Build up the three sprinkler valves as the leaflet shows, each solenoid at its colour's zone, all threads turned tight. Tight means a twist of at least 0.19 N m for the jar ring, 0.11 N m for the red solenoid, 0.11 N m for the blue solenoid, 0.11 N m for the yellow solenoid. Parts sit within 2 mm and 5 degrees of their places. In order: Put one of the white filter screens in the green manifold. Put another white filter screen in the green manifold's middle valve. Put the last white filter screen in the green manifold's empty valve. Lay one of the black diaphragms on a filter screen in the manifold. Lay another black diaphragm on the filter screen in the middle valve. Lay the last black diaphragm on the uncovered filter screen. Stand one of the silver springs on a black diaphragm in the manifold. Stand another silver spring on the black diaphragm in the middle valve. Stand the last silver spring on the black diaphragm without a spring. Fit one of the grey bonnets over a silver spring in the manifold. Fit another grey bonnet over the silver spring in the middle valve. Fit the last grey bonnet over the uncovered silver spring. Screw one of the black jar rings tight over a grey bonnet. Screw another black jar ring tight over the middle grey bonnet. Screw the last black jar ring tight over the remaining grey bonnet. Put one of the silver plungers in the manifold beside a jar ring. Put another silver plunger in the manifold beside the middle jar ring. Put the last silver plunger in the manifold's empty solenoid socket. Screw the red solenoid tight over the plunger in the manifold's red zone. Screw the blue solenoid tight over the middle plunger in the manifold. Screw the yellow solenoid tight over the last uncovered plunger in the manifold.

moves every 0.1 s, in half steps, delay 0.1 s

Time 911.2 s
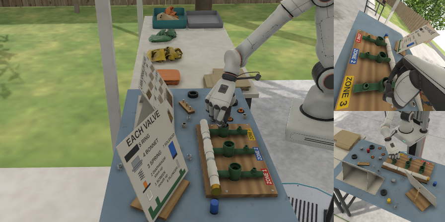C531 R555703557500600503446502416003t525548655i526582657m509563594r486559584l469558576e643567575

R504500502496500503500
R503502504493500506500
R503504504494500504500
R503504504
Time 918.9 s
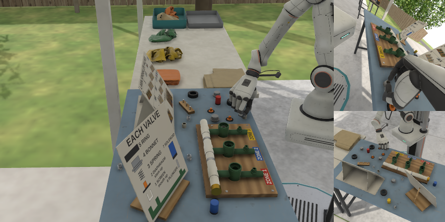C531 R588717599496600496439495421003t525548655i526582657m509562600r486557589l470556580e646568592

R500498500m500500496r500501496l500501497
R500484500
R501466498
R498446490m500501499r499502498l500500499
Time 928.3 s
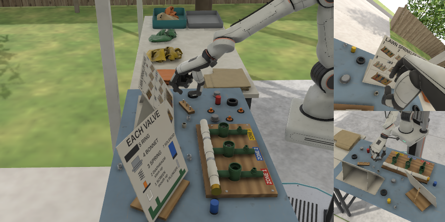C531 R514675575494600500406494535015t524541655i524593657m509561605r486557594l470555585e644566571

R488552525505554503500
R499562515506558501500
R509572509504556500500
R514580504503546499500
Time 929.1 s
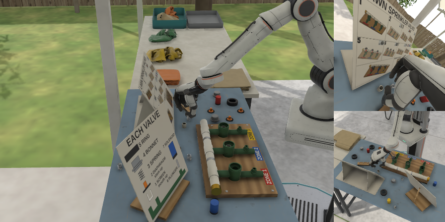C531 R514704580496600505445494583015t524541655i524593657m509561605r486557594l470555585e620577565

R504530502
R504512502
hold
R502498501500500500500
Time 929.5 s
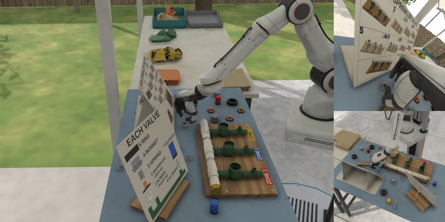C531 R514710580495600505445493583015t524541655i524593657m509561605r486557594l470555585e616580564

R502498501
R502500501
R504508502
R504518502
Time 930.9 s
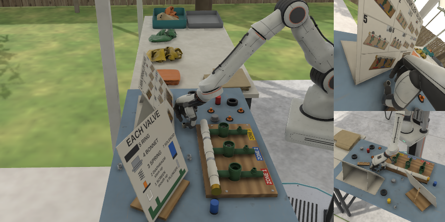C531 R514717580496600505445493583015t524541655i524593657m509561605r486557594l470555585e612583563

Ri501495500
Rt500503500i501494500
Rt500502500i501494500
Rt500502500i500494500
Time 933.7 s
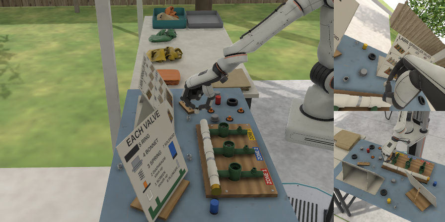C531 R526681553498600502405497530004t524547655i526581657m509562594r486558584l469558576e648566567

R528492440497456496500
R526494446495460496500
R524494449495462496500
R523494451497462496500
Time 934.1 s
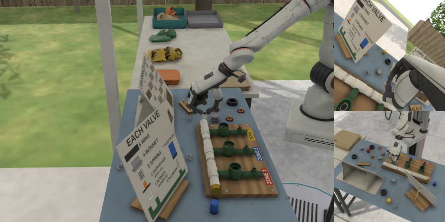C531 R532679540500600501400500496004t524547655i526581657m509562594r486558584l469558576e652565568

R523496451497464496500
R524494449497464496500
R526494446497460496500
R525494441497458496500
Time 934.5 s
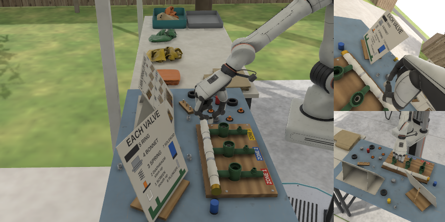C531 R537678529501600502405502469004t524547655i526581657m509562594r486558584l469558576e653564567

R528496436498454495500
R533496429500450496500
R535498426499446497500
R535500426498444495500
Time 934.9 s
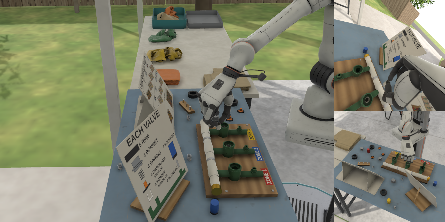C531 R543677515502600505421505439004t524547655i526581657m509562594r486558584l469558576e651565566

R533506425500444496500
R534512423500446496500
R535524430500450496500
R532536436500454496500
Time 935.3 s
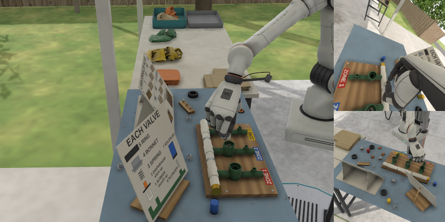C531 R550679499502600509453508412004t524547655i526581657m509562594r486558584l469558576e645567562

R527554448499462497500
R518568462499472497500
R511568481498484499500
R506560492496494498500
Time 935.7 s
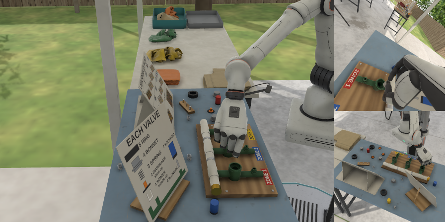C531 R555690487501599511480511403004t524547655i526581657m509562594r486558584l469558576e635571555

R504546500
R502530501
R502514501
hold
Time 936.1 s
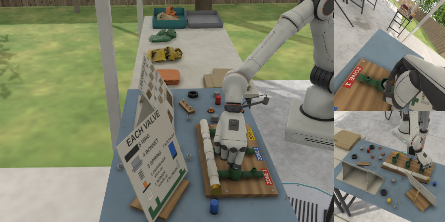C531 R556699486501599510483510402004t524547655i526581657m509562594r486558584l469558576e630573553

hold
hold
R502500501
R503502499
R501504498
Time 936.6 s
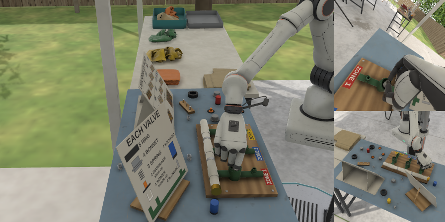C531 R555701486501600510483510402004t524547655i526581657m509562594r486558584l469558576e630574552

R501504498
R501502498497498501500
R503502499495498502500
R503502504488500503500
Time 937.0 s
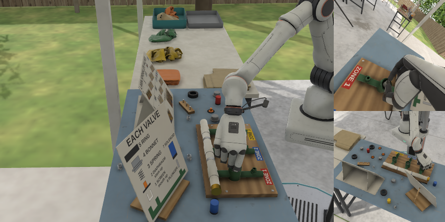C531 R555702485501600509484509402004t524547655i526581657m509562594r486558584l469558576e629574552

R502504510481502502500
R500502509486502502500
R502500505495500502500i501497499r499501500
Ri500497499m500500501l501500501
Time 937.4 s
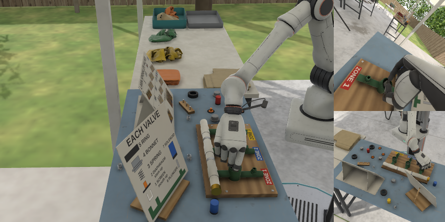C531 R556703486499600499483499401004t524547655i526581657m509562594r486558584l469558576e629574554

Rm500500502r500501501
hold
R501500503496500500500r500500501l500499501
R503502504491500500500
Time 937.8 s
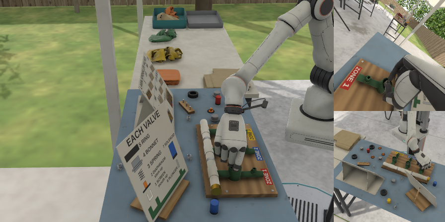C531 R556703486499600499483499401003t525547655i525581658m509562595r486559585l470558577e629574554

R502504505493500501500
R501504503
R502502501497500501500
hold
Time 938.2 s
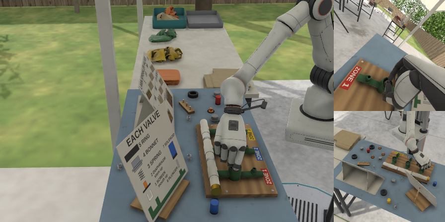C531 R556704486498600495483495402003t525548655i525582658m509562596r486559585l469557577e628574555

hold
Rt500502499m500500501
Rt500501500i500499500
Rt500499500i500501500m500500499
Rt500498500i500502500m500500499
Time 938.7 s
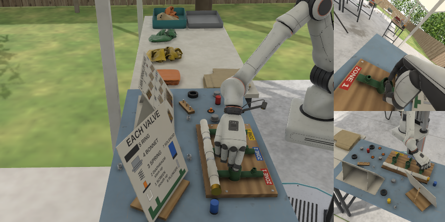C531 R556704486498600494483494402003t524547655i525582658m509562596r486559585l469557577e628574555

Rt500497500i500503500
Rt500494500i499508499m500500503r500500503l500500502
Rt500497500m500501505l501498504
Rt500499500m500501505r500501504l501498504
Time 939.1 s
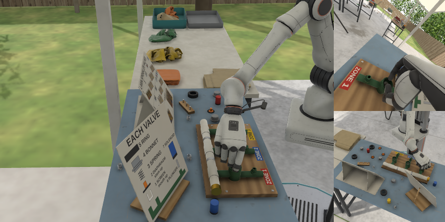C531 R556704486498600494483494402008t524544655i525585658m509562596r486558586l469557578e628574555

Ri500501500m500501504r500500503l501499504
Rm500500503r500500503
Rm500500503l501500502
Rm500500503r500499502
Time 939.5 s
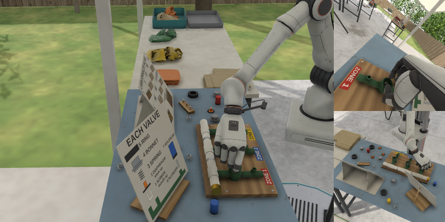C531 R556704486498600494483494402012t524543655i525590657m509563602r486559591l470555583e628574555

Rm500500502r500499502l500500501
Rm500499502
Rr500499501
R501496503i500499500
R501482503t500501500
R503468504
R504464511500502500500
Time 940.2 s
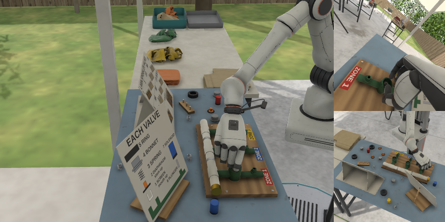C531 R556702486498600494483494402011t524543655i525590657m509562605r486557594l469555584e629573555

R504468524500504500500
R506476547500508500500
R510486573501512498500
R513496595501518498500
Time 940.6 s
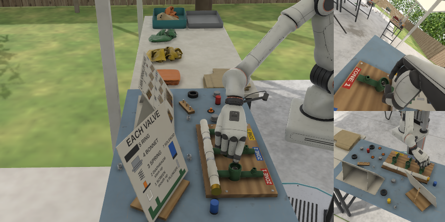C531 R556696491497600494480493402010t524544655i525590657m509562605r486557594l469555584e635570559

R514504611501520498500
R516506616503520499500
R516508616503520499500
R517506614503520499500
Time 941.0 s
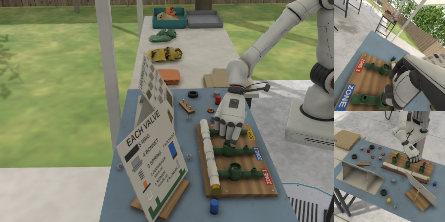C531 R559696514497600494466493406010t524544655i525590657m509562605r486557594l469555584e644567567

R515506618503522499500
R515506618503522499500
R515506618504520497500
R516508616504520497500
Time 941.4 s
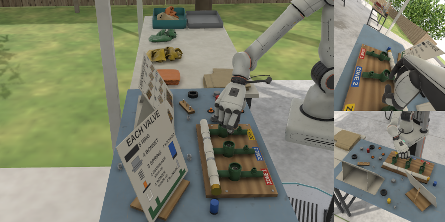C531 R562697539496600493452492413010t524544655i525590657m509562605r486557594l469555584e651565572

R514508615505520498500
R516508616505520498500
R514506615504520497500
R516510616504522497500
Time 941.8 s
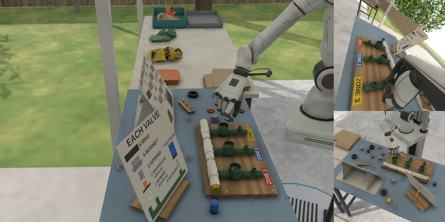C531 R566699564495600494439493421010t524544655i525590657m509562605r486557594l469555584e654564575

R514512611503520499500
R512518596504516497500
R510524582504514497500
R506534558505510498500
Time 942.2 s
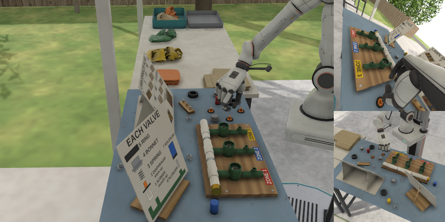C531 R569701587495600494428492431010t524544655i525590657m509562605r486557594l469555584e653565580

R505540536504506500500
R503538517
R501528507503502499500
R502514501
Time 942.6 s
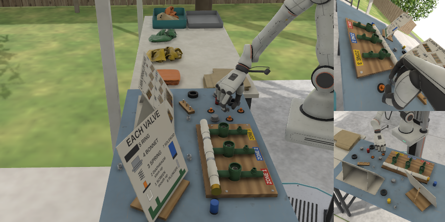C531 R570709596495600496424493435010t524544655i525590657m509562605r486557594l469555584e647567586

hold
hold
hold
R500510500
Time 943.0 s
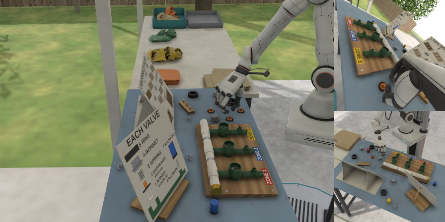C531 R570711596495600497424494435010t524544655i525590657m509562605r486557594l469555584e646567587

R500522500
R500526500
R502524501
R502518501
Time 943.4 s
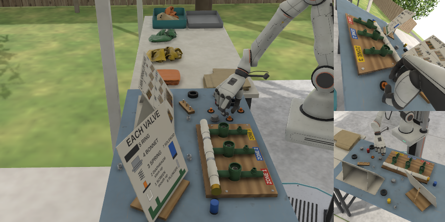C531 R570715596496600497424494435010t524544655i525590657m509562605r486557594l469555584e643569589

R502512501
hold
hold
hold
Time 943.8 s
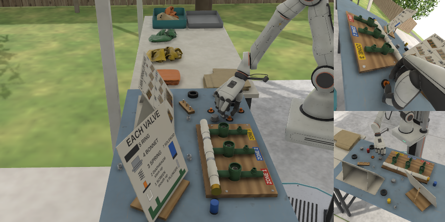C531 R570718596495600497424494435010t524544655i525590657m509562605r486557594l469555584e640570591

Rt500504500i501494500
hold
Rt500504500i500494500
Rt500503500i500494500
Ri500494500
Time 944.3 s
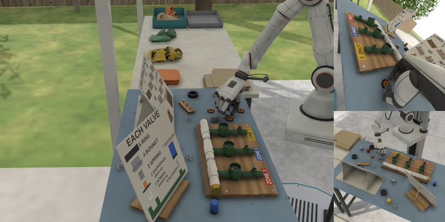C531 R570718596495600497424494435004t524548655i526584657m509562605r486557594l469555584e640570591

Rt500503500i501494500
Rt500504500i501494500
Rt500504499i501495499
Rt500504500
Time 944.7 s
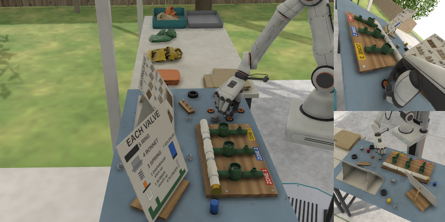C531 R570718596495600497424494435000t524551655i526577658m509562605r486557594l469555584e640570591

Rt500502499i500497498r500500499
Rt500503498i500496497m500500496r500500496l501501497
Ri501496497m500499495l501501496
Rr500500496
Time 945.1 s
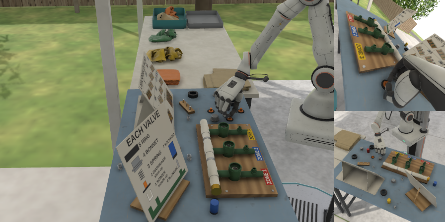C531 R570718596495600497424494435000t524551655i526577658m509562603r486557591l470556583e641570591

Rm500500495r500500496l501501496
hold
Rm500500496r500501497l500501497
Rm500501497r499501497l500501498
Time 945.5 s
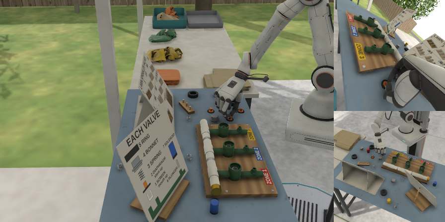C531 R570718596495600497424494435000t524551655i527576657m509562597r486557587l470557578e641570591

R501492498
R501478498r499502498
R501458498
R500436496500498500500
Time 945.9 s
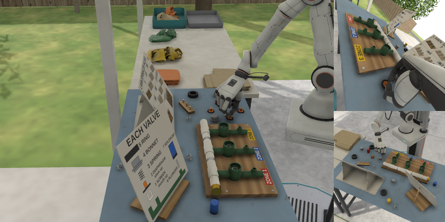C531 R570715596495600497424494435000t524551655i527576657m509562595r486558584l469558576e642569589

R494428484501496498500
R490434469502496496500
R483444448503492495500
R472454427505488494500
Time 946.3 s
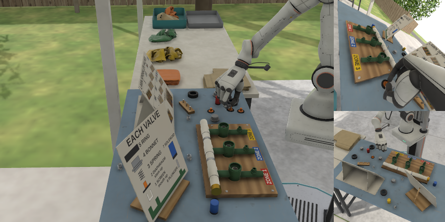C531 R568700591496600498425496434000t524551655i527576657m509562595r485559584l469558576e652565581

R467464411505486494500
R466470404505486494500
R468474412504488495500
R472478423504490497500
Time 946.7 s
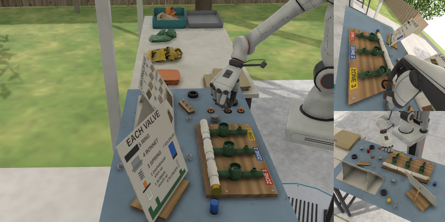C531 R561693572502600504432504426000t524551655i527576657m509562595r485559584l469558576e656564575

R478486434502490496500
R483498448501492498500
R488512465500494500500
R493528481
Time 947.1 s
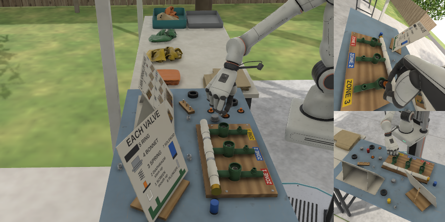C531 R556691559504600507438508422000t524551655i527576657m509562595r485559584l469558576e653564573

R497536492
R501530498
R502518501499500502500
hold
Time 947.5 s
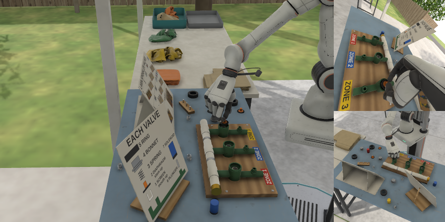C531 R555698557504600507438508422000t524551655i527576657m509562595r485559584l469558576e648565573

hold
hold
R502502501
R500506500
R499506497
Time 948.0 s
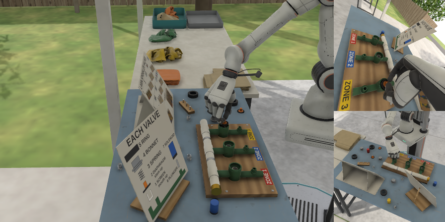C531 R555699557504600507438508422000t524551655i527576657m509562595r485559584l469558576e647566573

R499504497
R499502497499500502500
R500502500496500503500
R504504502491500505500
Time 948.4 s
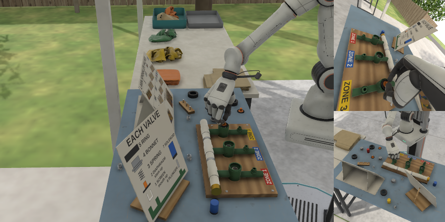C531 R555700557504600507438508422000t524551655i527576657m509562595r485559584l469558576e646566573

R505504504489500510500
R504502506492500507500t501503498i500497499m500500499
hold
hold
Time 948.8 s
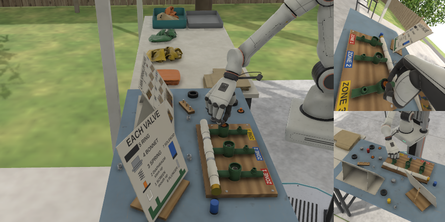C531 R555701557499600501438500421000t524551655i527576657m509562594r485559584l469558576e646566574

hold
R504502502496500503500
R505504503493500506500
R505506504493500506500
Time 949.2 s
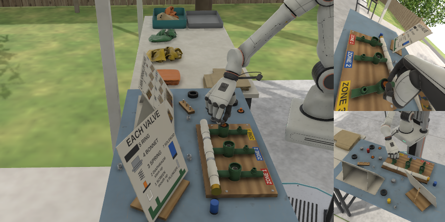C531 R555701557498600500438499421000t525551654i526576657m509562594r485559584l469558576e645566575

R501506503496500505500
R502504501
hold
hold
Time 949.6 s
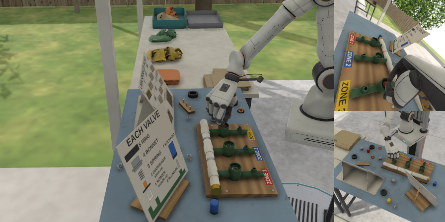C531 R555703557495600496438494421000t525551654i526576657m509562594r485559584l469558576e644566576

hold
Ri500498499
Rt500501500i500499500
Rt500499500i500501500l500500501
Rt500498500i500502500l500500501
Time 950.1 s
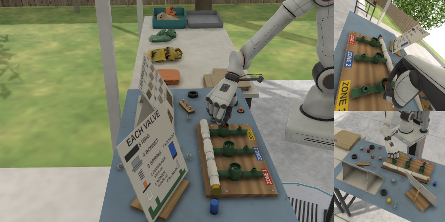C531 R555703557495600496438494421000t525551655i526576658m509562594r485559584l469558576e645566576

Rt500497500i500503500l501500500
Rt500495500i499508500m500500503r500499502l501499502
Rt500495500i499509499m500498505r500498506l501498504
Rt500498500m500497506r500498507l501498505
